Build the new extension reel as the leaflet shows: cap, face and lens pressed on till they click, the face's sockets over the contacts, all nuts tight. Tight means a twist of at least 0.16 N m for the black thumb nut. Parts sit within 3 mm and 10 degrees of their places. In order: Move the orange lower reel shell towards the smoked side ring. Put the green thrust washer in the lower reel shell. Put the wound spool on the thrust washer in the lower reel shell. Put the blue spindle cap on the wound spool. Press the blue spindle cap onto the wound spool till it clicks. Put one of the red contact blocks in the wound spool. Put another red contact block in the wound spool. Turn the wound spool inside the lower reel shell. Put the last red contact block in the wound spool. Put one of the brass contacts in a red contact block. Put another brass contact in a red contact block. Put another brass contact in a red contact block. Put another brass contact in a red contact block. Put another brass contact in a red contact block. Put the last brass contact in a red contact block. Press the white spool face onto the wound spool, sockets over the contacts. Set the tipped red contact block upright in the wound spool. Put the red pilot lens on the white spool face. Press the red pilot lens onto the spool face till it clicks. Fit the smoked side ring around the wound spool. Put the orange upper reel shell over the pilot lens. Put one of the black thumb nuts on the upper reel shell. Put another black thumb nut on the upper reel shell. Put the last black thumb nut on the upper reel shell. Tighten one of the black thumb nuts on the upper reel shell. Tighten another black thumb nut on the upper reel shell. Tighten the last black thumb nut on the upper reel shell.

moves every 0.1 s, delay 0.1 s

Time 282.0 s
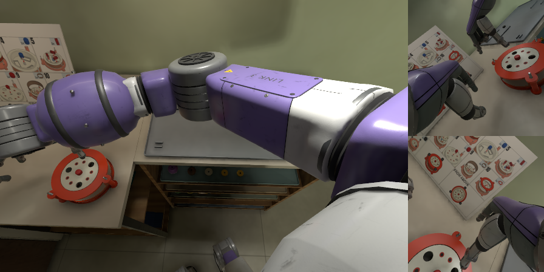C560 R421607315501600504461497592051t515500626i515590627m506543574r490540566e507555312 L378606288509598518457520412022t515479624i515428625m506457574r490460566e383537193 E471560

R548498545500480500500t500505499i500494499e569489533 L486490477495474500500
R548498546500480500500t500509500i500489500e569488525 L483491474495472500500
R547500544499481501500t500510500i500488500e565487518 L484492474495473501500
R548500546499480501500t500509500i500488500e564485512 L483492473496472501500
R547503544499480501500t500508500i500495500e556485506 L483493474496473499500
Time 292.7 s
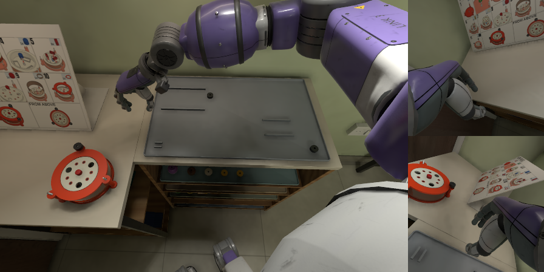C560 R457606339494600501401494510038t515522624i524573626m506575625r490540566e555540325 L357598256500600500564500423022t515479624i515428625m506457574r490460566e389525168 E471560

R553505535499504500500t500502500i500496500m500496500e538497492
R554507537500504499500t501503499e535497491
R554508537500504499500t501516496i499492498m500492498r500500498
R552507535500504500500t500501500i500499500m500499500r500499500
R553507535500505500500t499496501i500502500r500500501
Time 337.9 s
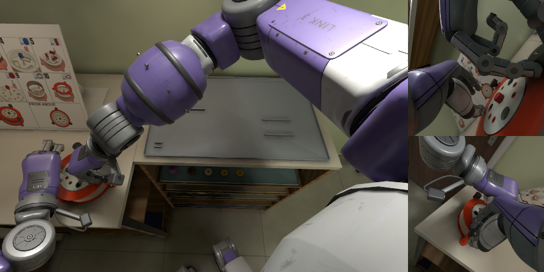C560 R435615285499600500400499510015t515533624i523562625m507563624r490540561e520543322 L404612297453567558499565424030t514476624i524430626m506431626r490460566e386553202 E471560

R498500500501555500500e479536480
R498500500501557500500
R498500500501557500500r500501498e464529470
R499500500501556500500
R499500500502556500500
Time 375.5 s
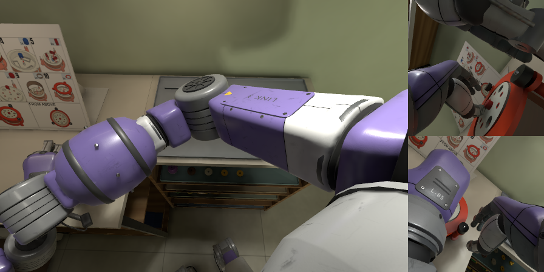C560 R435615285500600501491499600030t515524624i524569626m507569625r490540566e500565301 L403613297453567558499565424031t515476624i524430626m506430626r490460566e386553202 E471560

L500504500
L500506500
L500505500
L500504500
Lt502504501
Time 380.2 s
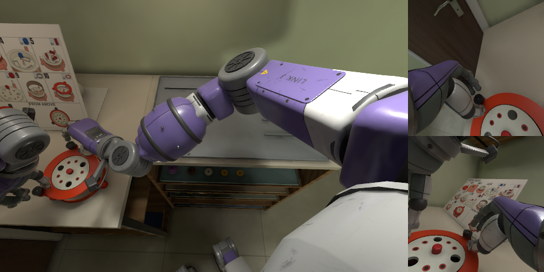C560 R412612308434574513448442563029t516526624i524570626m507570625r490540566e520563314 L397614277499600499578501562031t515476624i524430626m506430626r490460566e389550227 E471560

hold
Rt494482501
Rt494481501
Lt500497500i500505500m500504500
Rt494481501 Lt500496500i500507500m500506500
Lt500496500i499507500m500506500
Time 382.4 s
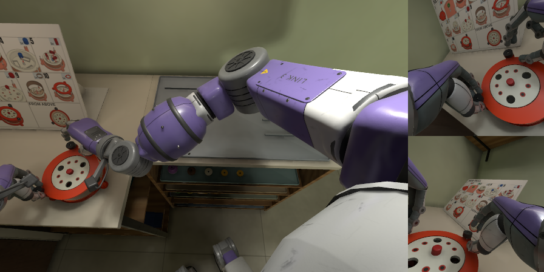C560 R412612308434574513448442563031t515524624i524570626m507570625r490540566e520562314 L397614277499600500556501417016t516470624i524439626m506439625r490458557e382534194 E471560

L499500499501546499500t500488497i499508498m500505498r500499499
Rt495481500 L498501500501536499500m500505498e500488492
L498500500500531499500i498509497m500506498r500499499
L498500500500528499500t499491498i498507498m500505498
L498500501500525499500t499493498m500504498
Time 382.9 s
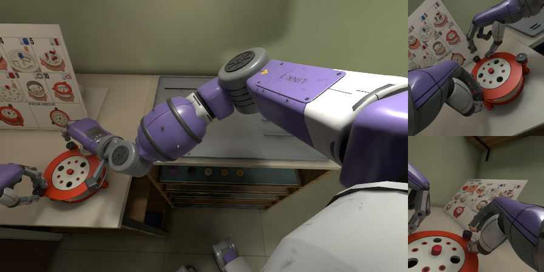C560 R412612308434574513448442563031t515524624i524570626m507570625r490540566e520562314 L397614276500600501492501400014t516469624i524439626m506439625r490457556e382527189 E471560

L497500501500522500500t499495499i499506499m500503499
L497501501500522500500t499496499i499505498m500502499e499501507
Rt495482500 L498501501500522500500t498497499i499505498r500501501
L499501500499525499500t498498499i499504498m500501499r500501503e500515504
L499500500499533499500i499504499m500501500r500501504
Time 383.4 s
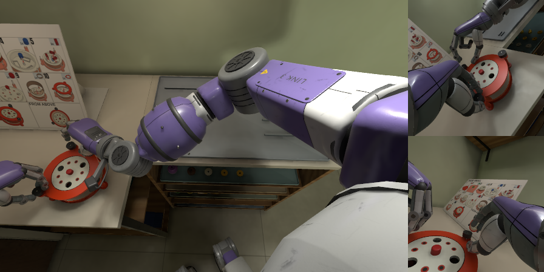C560 R412612308434574513448442563031t516524624i524570626m507570625r490540566e520562314 L397614276500600501453501412015t516470624i525439626m506440625r490458558e381528193 E471560

Rt494482501 L499500500499543499500t499494499i498506499m500502500
Rt494482501 L500500501500550499500t500491498i498509498m500505499r500500499
Rt494483501 L500500501500555499500t501490498i498510497m500505498
L500500501499557499500t500493498i498508497m500504498r500499497
L500501501499559499500t500496499i499506498m500502499e508508556
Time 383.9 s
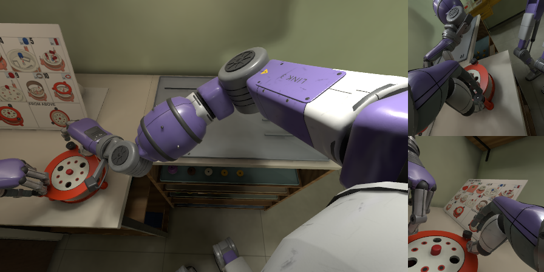C560 R412612308434574513448442563031t515524624i524570626m507570625r490540566e520562314 L397614277502600501402502480014t515469624i524439626m506440625r490458558e382535210 E471560

Rt494484501 L500500501499557500500t500497499m500501499
L499500501499557500500t500498500i499505499r500501501
L500500501499558500500i499504499m501500500r500501503e515500545
Rt494484501 L500500501499558500500t500499500r500501503
L500500501500558501500r500501503e513491533
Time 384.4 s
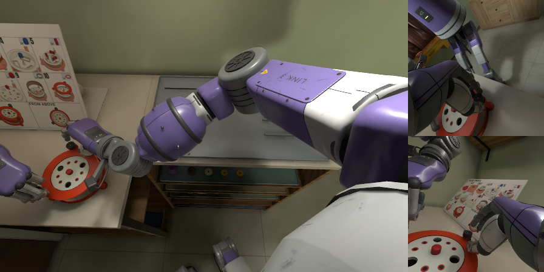C560 R412612308434574513448442563031t515524624i524570626m507570625r490540566e520562314 L397614277502600499431502572016t515470625i524439626m506439625r490458559e388536233 E471560

Rt494485501 L501501501500558501500r500501503
L500500501499543501500t500499499i499503499
L500501501499521500500r500500502
L500500501
Rt493485501 Lt500495499i499504499
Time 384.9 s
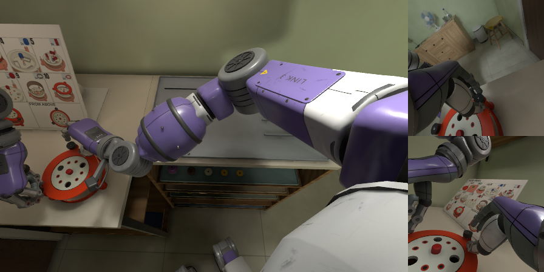C560 R412612308434574513448442563031t515524624i524570626m507570625r490540566e520563314 L397615277501600498482502598017t516471624i524439626m507440625r490459563e391534240 E471560

Lt500494499i499505499m500501500r500500499
L500500501500504500500t500498500i500502500
Rt494485501 L500500501500509500500t500501500i500500499m500499500r500501500e501495504
L500499501500493500500t500502500i500499500r500500501
L500499500500466500500t499503500i500498500m500498500
L499499500499447500500t500503500i500498500m500497500
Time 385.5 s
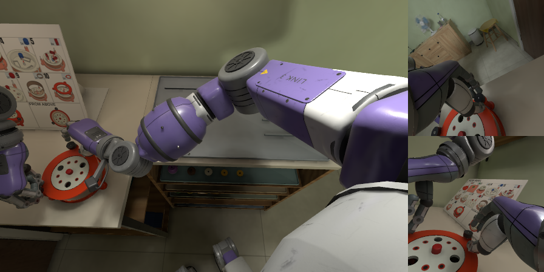C560 R412612307434574513448442563030t515525624i524570626m507570625r490540566e520562314 L397614277501600498478502597019t516472624i524437626m507438625r490460563e390534239 E471560

L498500499499441500500t500504500i499497500m500496500e490505477
L499500500500440500500t500502500i500494499m500494500r500500501
L499500500500441500500t499500500i500496499m500496500r500500502
L499501499500441500500e485499454
L499501499500441500500
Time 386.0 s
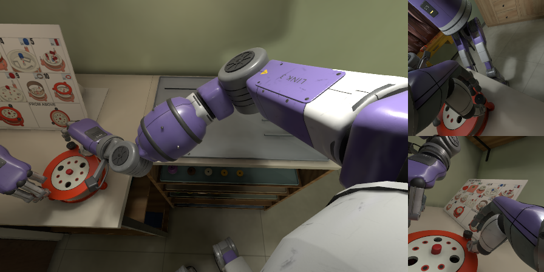C560 R412612308434574513448442563031t515524624i524570626m507570625r490540566e520563314 L397614277501600499405502531029t515475624i524431625m507432625r490459565e384535222 E471560

L500500499501441499500i500501500r500500501
L500500499501441499500e494492445
L500500499501443500500
L500500500500445500500
L501501499500452500500e501488467
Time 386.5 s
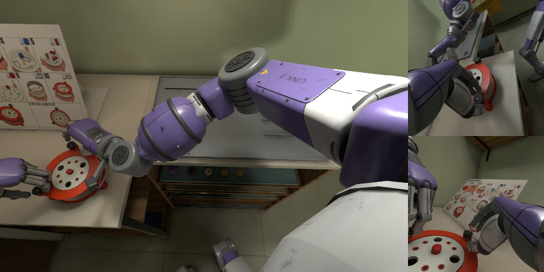C560 R412612308434574513448442563031t515524624i524570626m507570625r490540566e520563314 L396614277501600500424501435028t515475624i524432625m507432625r490459566e381532197 E471560

L501500500501463500500
L501500501502472500500
L501500500501475500500
L501500500500475500500
L502500500500474499500
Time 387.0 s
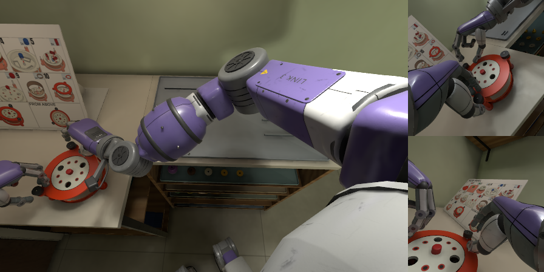C560 R412612308434574513448442563031t515524624i524570626m507570625r490540566e520563314 L396614276500600501473501404028t515475624i524432625m507432625r490459566e382528190 E471560

Rt495485501 L501501501500473499500
L499501500500472500500
L499500501500472501500
L499500501500466501500
L500500502500456500500
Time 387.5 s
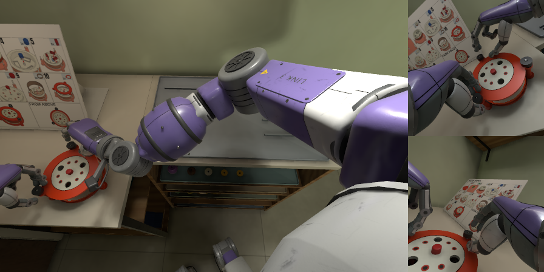C560 R412612308434574513448442563031t515525624i524570626m507570625r490540566e520562314 L397614276500600501521501402028t515475624i524432625m507432625r490459566e382532188 E471560

L500500502500447500500e498515531
L500500502500442501500
L500500502500440501500e501518553
L500501501499441501500
L500501501499440501500
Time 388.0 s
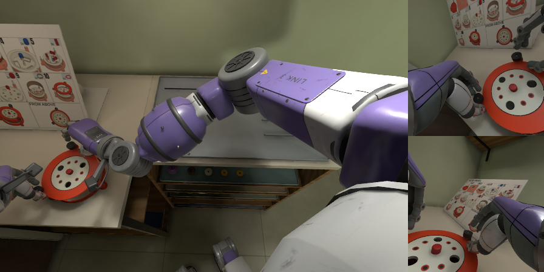C560 R412612308434574513448442563030t515525624i524570626m507570625r490540566e520562314 L397614277500600502592501461028t515475624i524432625m507432625r490459566e383541209 E471560

L500502501498441500500e513520549
L501503501498451500500
L501502501498473500500
hold
L499500499499499500500
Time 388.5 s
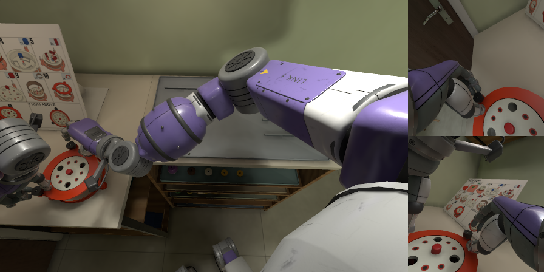C560 R412612307434574513448442563030t515525624i524570626m507570625r490540566e520562314 L397614277499600500594501534028t515475624i524432625m507432625r490459566e387547223 E471560

Rt494485501
hold
hold
hold
L499501501
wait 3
Lt500495500i500505500m500505500
Rt494484500
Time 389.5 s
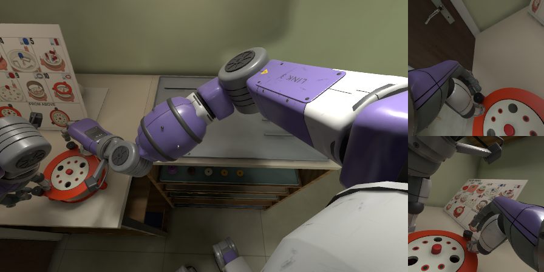C560 R412612308434574513448442563030t515525624i524570626m507570625r490540566e520562314 L397614277499600499594502535027t515475624i524432625m507432625r490459566e387547223 E471560

Lt500495500i500505500m500505500
Lt500499499i499501499m500501499
L500501501t501495499i499502499m499502499r500500499
Rt494485501 Lt501492497i499504498m499503498r500500497
L500501501500510500500t501494498i500503499
L499500500501532500500t501494498i500504499r500500497
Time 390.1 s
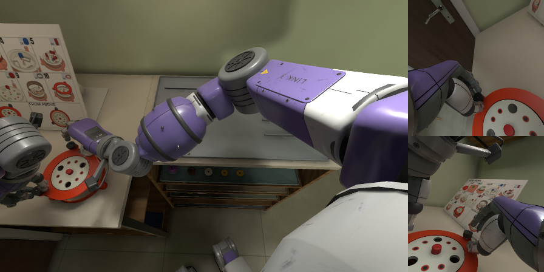C560 R412612308434574513448442563031t515524624i524570626m507570625r490540566e520562314 L397614277499600499594502534016t515468623i524436625m506437625r490459564e387547222 E471560

L498500500501550500500r500500497e487481464
L499500500500557500500t500493498i499505499m500503499
L499500500500559500500t499492498i499505499m500504499r500500497
Rt495486501 L500500500500559499500t499490498i499506499
L500500500501559499500t500490497r500499497e498479449
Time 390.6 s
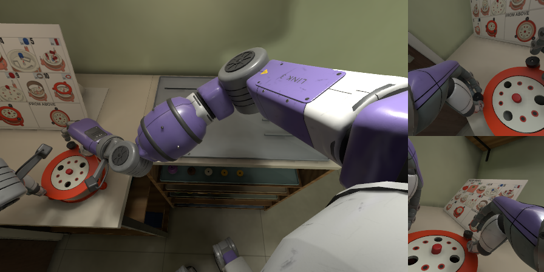C560 R412612308434574513448442563031t515524624i524570626m507570625r490540566e520562314 L397615277499600500585501448015t515467623i524437625m505438624r490459559e382538200 E471560

L500500500501557499500t500489497i499506498m501505498
Rt495486502 L499501500501552499500r500499498
L499500500501541499500i499506498r500499498e501486486
L499500500501533499500
L500501501500529499500
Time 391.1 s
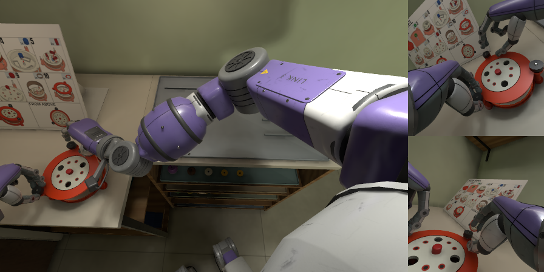C560 R412612308434574513448442563030t515525625i524570626m507570625r490540566e520562314 L396615276500600501515501401014t515467624i524438625m506438624r490458556e382530188 E471560

L500501501500528500500
L499500501500525500500
L499500501500523500500
Rt495484500 L499500501500522500500
L499500501500522500500e500509504
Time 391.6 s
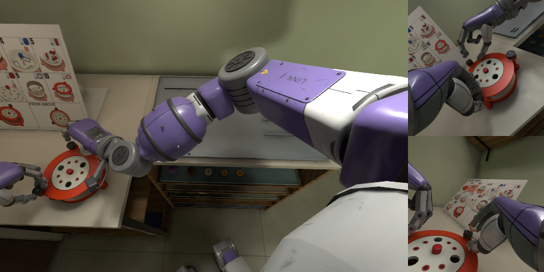C560 R412612308434574513448442563030t515525625i524570626m507570625r490540566e520562314 L396615277501600501471501404014t515467624i524438625m506438624r490457556e381526192 E471560

L499500501500524500500
L499501500500532500500e500518510
L500501501500544500500
L500500501500553499500
L500500501500557499500
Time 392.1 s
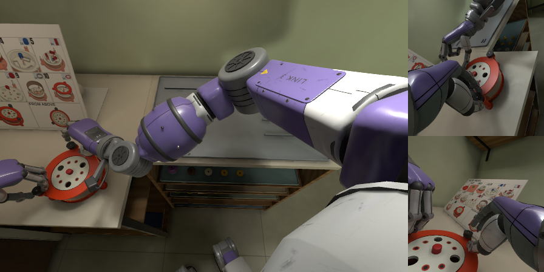C560 R412612308434574513448442563030t515525624i524570626m507570625r490540566e520562314 L396614277501600501423501437014t515467624i524438625m506438624r490457556e381534201 E471560

L500500501500558499500e505508552
L500500501500559500500
Rt496485501 L500500501500559501500
L500501501499559501500e514501549
L500500501499559501500
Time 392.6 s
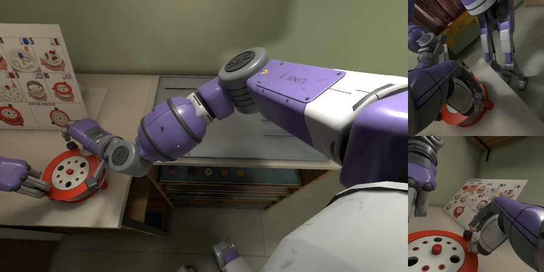C560 R412612308434574513448442563031t515524624i524570626m507570625r490540566e520562314 L396615277503600501405502533014t515467624i524438625m506438624r490457556e386538226 E471560

L500500501499559501500e515492539
L499501500499558501500
L499500500500558502500e509489522
L499500500500546502500
L499500500500522501500
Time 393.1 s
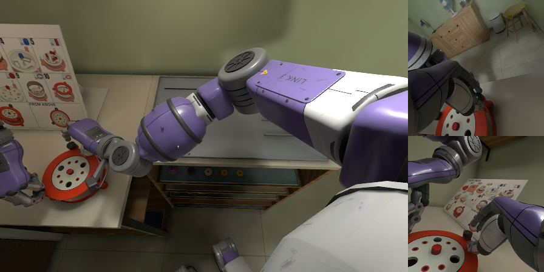C560 R412612308434574513448442563031t515524624i524570626m507570625r490540566e520563314 L397615277502600499478502598014t515467624i524438625m507438624r490457556e391534240 E471560

L498500500499506501500
hold
hold
L499500500500501500500m500505499r500499500
L499500500500506500500t500495498i499503499m500502499
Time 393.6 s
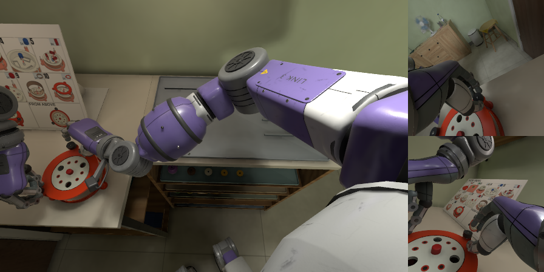C560 R412612308434574513448442563031t516524624i524570626m507570625r490540566e520562314 L396615277501600498489502599014t515467624i524438625m507438624r490457556e391534240 E471560

Rt495486501 L499500500500506500500t500501500i500499500m500500499r500501500
L499499500500485500500m500499500r500501500
L499498500500458500500t500501500i500498500m500498500e495504490
L498499500500443500500t500502500i500498500m500498500
L498500500500439500500t500503500i500497500m500497500
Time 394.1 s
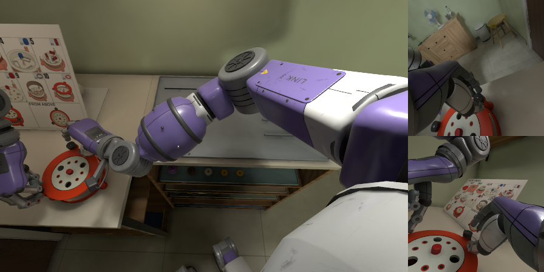C560 R412612308434574513448442563031t515524624i524570626m507570625r490540566e520562314 L396614277501600498459502591019t515470624i524436625m506436625r490458556e389535237 E471560

Rt495486502 L499501500500437500500i500498500e487503466
L499500500500439500500r500500501
L499500500500440500500t500502500i500499500m500498500r500501505
L500501499500440499500r500501506e487496446
L500501499501438499500i500499500r500501505
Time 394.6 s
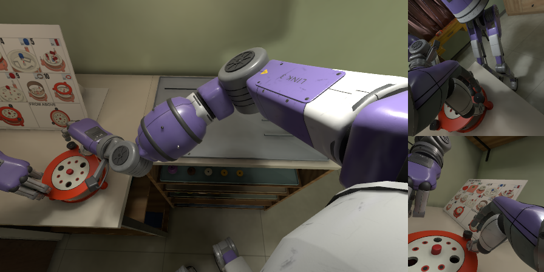C560 R412612308434574513448442563030t515525625i524570626m507570625r490540566e520563314 L396614277501600499400501507025t515473624i524433625m506433625r490458559e383536216 E471560

L500500500501439500500r500501505
Rt495484500 L500499500501441500500i500499500r500501504e498489449
L500500500501445500500
L500499500501454500500e501485471
L501500500501467499500t501501500r500500501
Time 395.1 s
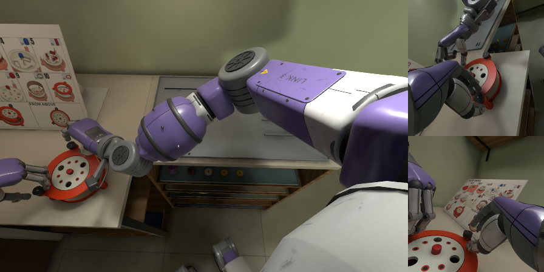C560 R412612308434574513448442563031t515524624i524570626m507570625r490540566e520563314 L396615277501600500441500419027t514474624i524432625m506432625r490460565e381530194 E471560

L501499501501474500500
L501501500501476500500e500491494
L501500501501477500500
L501500501500476499500
L500500500500474500500
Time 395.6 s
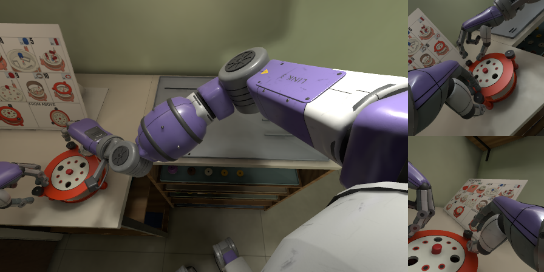C560 R412612307434574513448442563030t515525624i524570626m507570625r490540566e520562314 L396614276500600501483501401028t515475624i524432625m506432625r490460566e382527190 E471560

Rt494484501 L500500500500472500500
L499500501500471500500
L499500502500468500500
L500500502500458501500
Rt495485501 L500500502500447501500e498514532
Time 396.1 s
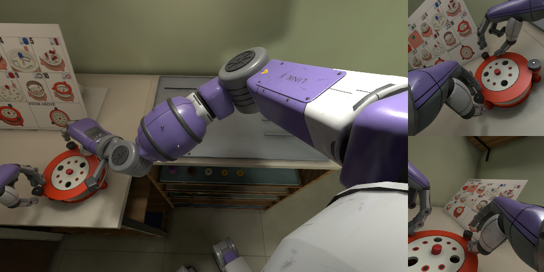C560 R412612308434574513448442563031t515524624i524570626m507570625r490540566e520562314 L397614276500600501535500406028t515475624i524432625m506432625r490460566e382533191 E471560

L500500502501442501500
L500500502500440501500e502517553
L500501500499439500500
L500501501499437500500e510519556
L500503500498439500500
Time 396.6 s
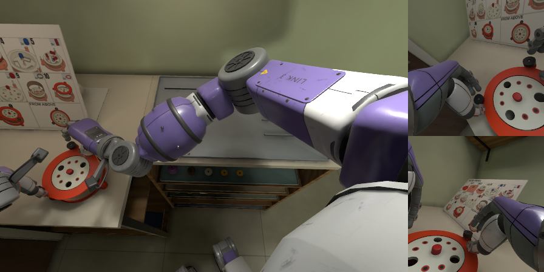C560 R412612308434574513448442563031t515524624i524570626m507570625r490540566e520563314 L396614277499600501598501482028t515475624i524432625m506432625r490460566e384542214 E471560

L501503501498444500500
L501502500498464500500
hold
hold
hold
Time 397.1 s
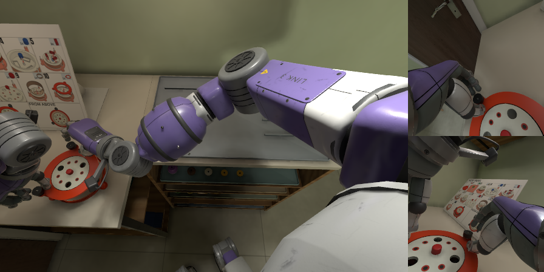C560 R412612308434574513448442563031t515525624i524570626m507570625r490540566e520562314 L397615277499600499590501544028t515475624i524432625m506432625r490460566e388547225 E471560

L500501501t500498500i500502500m500502500
Lt500496500i500504500m500504500
hold
Lt500497500i500504500m500504500
Lt500497500i500504500
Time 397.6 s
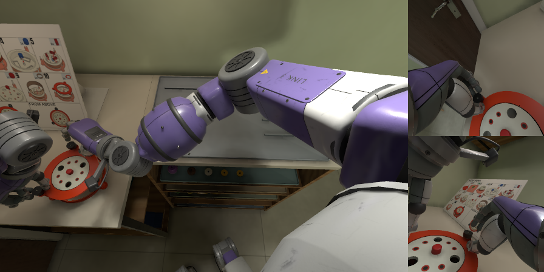C560 R412612308434574513448442563030t515525624i524570626m507570625r490540566e520562314 L397615277499600499590501544020t516471624i524436625m506436625r490460566e388547225 E471560

hold
Lt500499500i499500500
Lt500494498i499502499m500503499r500500498
Lt501488496i499505498m499505498r500500497
Lt501488496r500500497
L499500500500505500500t500488497i499506499m500506498r500500497
L499500500500523500500t500491498i499505499m500505498r500500497e493490488
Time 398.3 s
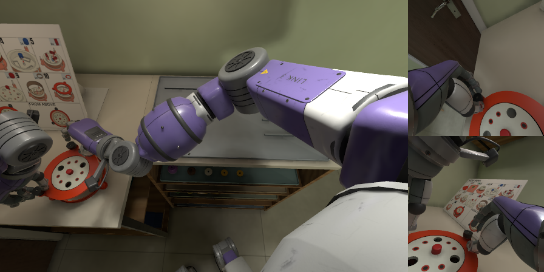C560 R412612308434574513448442563030t515525624i524570626m507570625r490540566e520562314 L397615277499600499590501544015t516469623i524438625m506438625r490460563e387547225 E471560

L499500500500543500500t500493498i499504499m500504499r500500497
L500500500500553500500t500491498r500499497
L500500499500556500500t500490497r500499497e489482456
Rt495484500 L500501499501557499500t500488497i500505499m500505498
L499501500501557499500r500499498
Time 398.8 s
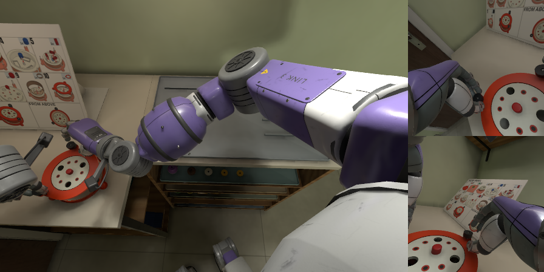C560 R412612308434574513448442563031t515524624i524570626m507570625r490540566e520562314 L397615277498600500594502467016t516469624i523438625m506439625r490459558e382539207 E471560

L499501499500556499500t500487496i499506498m500506498e498481451
L499500499500555500500i499506498r500499499
Rt495485501 L499501500501550499500r500499499
L499501500501544499500e501486484
L499501500501538499500
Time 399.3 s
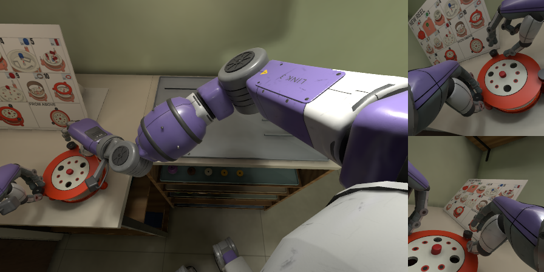C560 R412612308434574513448442563031t515524623i524570626m507570625r490540566e520563314 L397615277500600501530501405015t516469624i524439625m506439625r490457556e382531189 E471560

L499500500501531499500
Rt495486502 L499501500500524499500
L499501501500521500500e497485512
L499501501500520500500e498490512
Rt495486501 L498501501500520500500
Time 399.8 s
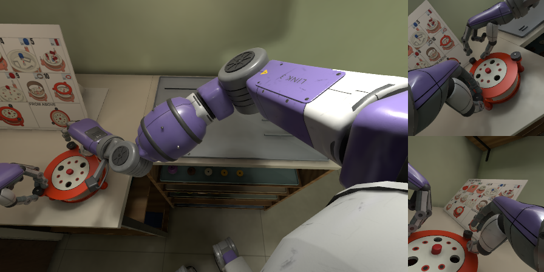C560 R412612307434574513448442563030t515525624i524570626m507570625r490540566e520562314 L397615276501600502482502402015t516469624i524439625m506439625r490457556e381525192 E471560

Rt495485501 L499501501500523500500e500508504
L499501501500527500500
L499500500500529500500e500518506
Rt495485501 L500501500500531500500
L500501500500539500500
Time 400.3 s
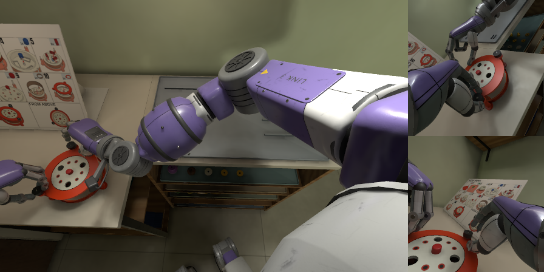C560 R412612307434574513448442563030t515525624i524570626m507570625r490540566e520562314 L396615277501600501442502419015t516469624i524438625m506439625r490457556e381530195 E471560

L500501501499550500500t499488497
L500501501499555499500
L500501501500557499500
L500501501500556500500e509506552
Rt495484500 L500501501500557501500
